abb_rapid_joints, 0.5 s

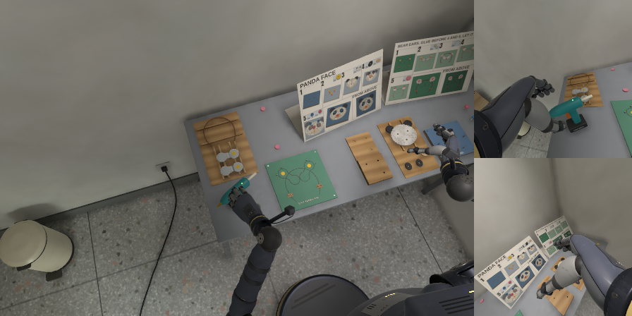R joints -3 114 23 139 -123 85 -30, 476 -365 460, 75 10 -65, 24 -96 13, 96, tips 15 -12 123, 21 106 124, 4 106 125, -13 107 122, -28 104 102. L joints 36 33 -28 121 13 -86 57, 592 195 268, 39 -16 -91, -90 -28 -34, 71, tips 15 -6 125, 21 -91 126, 4 -92 125, -12 -94 122, -27 -95 107. Torso joints 741. Base. Camera 289 368 1440, 36 -16 -92, -43 -90 -1
T_ROB_R: MoveAbsJ [-2.5,114.1,23.2,138.9,-123.3,84.9,-29.9], vmax, fine, tool0;
T_ROB_R: g_MoveTo 96.0;
T_ROB_R: Set_thumb [14.9,-12.0,123.1];
T_ROB_R: Set_index [21.1,105.6,124.2];
T_ROB_R: Set_middle [3.9,106.3,125.3];
T_ROB_R: Set_ring [-12.5,106.7,121.6];
T_ROB_R: Set_little [-28.1,104.4,102.2];
T_ROB_L: MoveAbsJ [35.8,32.8,-27.8,120.8,13.4,-85.9,57.1], vmax, fine, tool0;
T_ROB_L: g_MoveTo 70.9;
T_ROB_L: Set_thumb [15.1,-5.9,124.9];
T_ROB_L: Set_index [21.0,-91.1,126.1];
T_ROB_L: Set_middle [4.1,-92.5,125.3];
T_ROB_L: Set_ring [-12.5,-94.1,121.6];
T_ROB_L: Set_little [-27.4,-94.6,107.2];
Set_torso [741.3];
Set_base [0.0,0.0,0.0];

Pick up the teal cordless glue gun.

T_ROB_R: MoveAbsJ [-2.5,114.0,23.3,139.0,-123.3,84.9,-29.9], vmax, fine, tool0;
T_ROB_L: MoveAbsJ [35.7,25.9,-43.8,108.9,-17.7,-80.2,60.6], vmax, fine, tool0;
T_ROB_L: g_MoveTo 78.1;
T_ROB_L: Set_thumb [15.2,-0.2,124.3];
T_ROB_L: Set_index [21.0,-93.1,125.7];
T_ROB_L: Set_middle [4.1,-93.9,125.3];
T_ROB_L: Set_ring [-12.5,-94.5,121.6];
T_ROB_L: Set_little [-27.2,-94.6,107.3];
Set_base [-0.2,0.0,0.0];
